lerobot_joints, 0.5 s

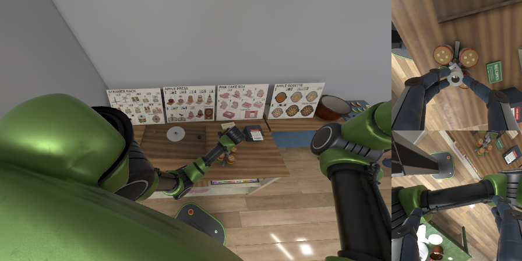R joints -4 76 129 -3 115 2, 274 -204 1500, 0 0 -100, 100 0 0, 126, tips 0 -75 146, 12 74 147, -12 74 147. L joints -20 10 101 -22 -77 -148, 564 91 953, 0 0 -100, 97 24 0, 21, tips 0 19 145, 12 -19 146, -12 -19 146. Torso joints 709. Base. Head 33 54. Camera 96 39 1706, 49 32 -81, 54 -84 0
{"right_j1.pos": -4.0, "right_j2.pos": 76.1, "right_j3.pos": 129.2, "right_j4.pos": -2.8, "right_j5.pos": 114.7, "right_j6.pos": 1.9, "right_grip.pos": 100, "right_thumb_x.pos": 0.0, "right_thumb_y.pos": -74.8, "right_thumb_z.pos": 145.6, "right_index_x.pos": 11.5, "right_index_y.pos": 73.6, "right_index_z.pos": 146.7, "right_middle_x.pos": -11.5, "right_middle_y.pos": 73.6, "right_middle_z.pos": 146.7, "left_j1.pos": -19.7, "left_j2.pos": 10.4, "left_j3.pos": 100.8, "left_j4.pos": -21.6, "left_j5.pos": -77.0, "left_j6.pos": -148.2, "left_grip.pos": 17, "left_thumb_x.pos": 0.0, "left_thumb_y.pos": 18.8, "left_thumb_z.pos": 144.7, "left_index_x.pos": 11.5, "left_index_y.pos": -19.1, "left_index_z.pos": 145.9, "left_middle_x.pos": -11.5, "left_middle_y.pos": -19.2, "left_middle_z.pos": 146.1, "t1.pos": 709.4, "forward.pos": 0.0, "left.pos": 0.0, "turn_left.pos": 0.0, "pan.pos": 33.0, "tilt.pos": 54.0}

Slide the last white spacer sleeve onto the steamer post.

{"right_j1.pos": -3.9, "right_j2.pos": 76.1, "right_j3.pos": 129.2, "right_j4.pos": -2.8, "right_j5.pos": 114.7, "right_j6.pos": 1.9, "right_grip.pos": 100, "right_thumb_x.pos": 0.0, "right_thumb_y.pos": -74.8, "right_thumb_z.pos": 145.6, "right_index_x.pos": 11.5, "right_index_y.pos": 73.6, "right_index_z.pos": 146.8, "right_middle_x.pos": -11.5, "right_middle_y.pos": 73.6, "right_middle_z.pos": 146.8, "left_j1.pos": -20.7, "left_j2.pos": 10.6, "left_j3.pos": 99.6, "left_j4.pos": -21.2, "left_j5.pos": -76.0, "left_j6.pos": -147.6, "left_grip.pos": 5, "left_thumb_x.pos": 0.0, "left_thumb_y.pos": 9.8, "left_thumb_z.pos": 141.7, "left_index_x.pos": 11.5, "left_index_y.pos": -12.8, "left_index_z.pos": 144.1, "left_middle_x.pos": -11.5, "left_middle_y.pos": -11.8, "left_middle_z.pos": 143.8, "t1.pos": 709.4, "forward.pos": 0.0, "left.pos": 0.0, "turn_left.pos": 0.0, "pan.pos": 33.0, "tilt.pos": 54.0}
